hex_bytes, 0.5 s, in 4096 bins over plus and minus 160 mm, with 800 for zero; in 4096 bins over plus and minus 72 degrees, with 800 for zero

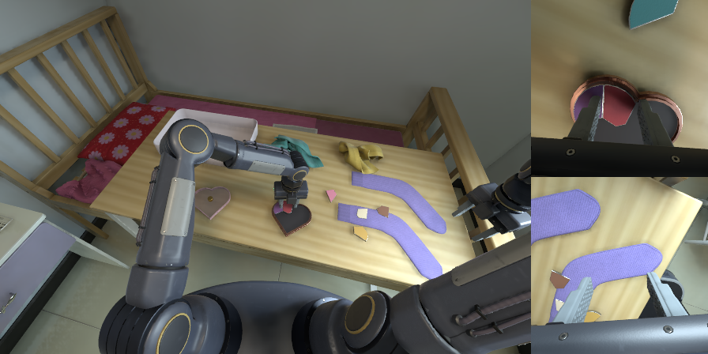R 554 559 259, -1 100 0, 22 0 -97, 63. L 84 719 416, -1 100 0, 100 1 4, 43. Base. Camera 748, 0 80 60, 100 0 0

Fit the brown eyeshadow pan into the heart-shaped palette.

5FC3D4C1C7FC80A6FF6E172C5896C87F47FD75E9C7800800800
